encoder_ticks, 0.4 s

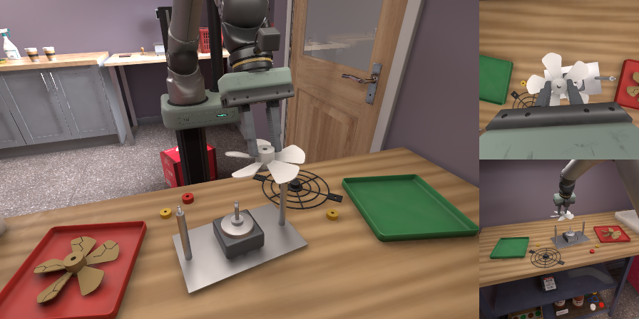R joints -11 38 -8 78 6 41 -3, 725 73 1060, 39 3 -92, 8 -100 0, 31. Torso joints 561. Base. Camera 1082 -63 1258, -84 22 -50, 27 96 -3
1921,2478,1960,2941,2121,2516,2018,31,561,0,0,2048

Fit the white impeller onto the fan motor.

1971,2503,1964,2983,2136,2453,1991,0,561,0,0,2048
